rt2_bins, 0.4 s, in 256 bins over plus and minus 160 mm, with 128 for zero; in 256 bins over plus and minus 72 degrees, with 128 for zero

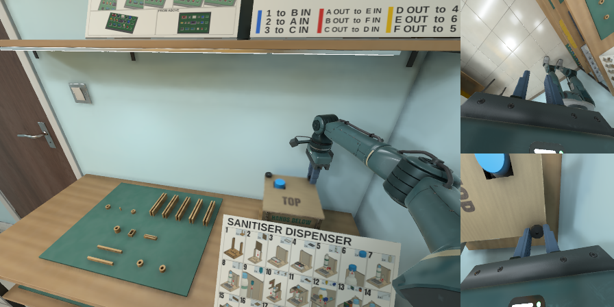R 526 -548 231, 0 0 -100, 88 -48 0, 25. L 307 350 430, 0 0 -100, 0 -100 0, 31. Base. Head -24 30. Camera 111 -37 673, 79 -35 -50, -41 -91 0

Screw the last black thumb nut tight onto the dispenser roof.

0 128 128 129 127 128 58 255 128 128 128 128 128 128 184 128 128 128 128 128
